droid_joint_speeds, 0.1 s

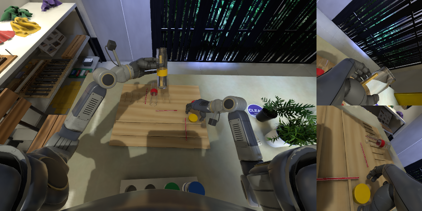R joints 80 26 -80 101 52 -77 -44, 430 -206 54, 0 0 -100, 64 77 0, 68, tips 15 5 125, 24 88 126, 6 88 125, -10 40 66, -21 39 60. L joints 42 42 -64 101 66 -43 86, 540 -11 322, 5 -100 -1, -92 -5 40, 41, tips 16 -18 124, 21 -74 125, 4 -74 125, -13 -74 122, -27 -70 109. Torso joints 571. Base. Head 0 57. Camera 103 0 669, 54 0 -84, 0 -100 0

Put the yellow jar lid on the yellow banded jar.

[0.18, -0.20, -0.16, -0.17, -0.12, 0.15, -0.25, 0.36, 0.000, 0.020, 0.000, 0.000, -0.021, 0.000, 0.000, -0.026, 0.000, 0.000, 0.000, 0.000, 0.000, 0.000, 0.000, 0.00, 0.00, 0.00, 0.00, 0.00, 0.00, 0.00, 0.73, 0.000, 0.000, 0.000, 0.000, 0.000, 0.000, 0.000, 0.000, 0.000, 0.000, 0.000, 0.000, 0.000, 0.000, 0.000, 0.000, 0.000, 0.000, 0.00, 0.00, 0.00]
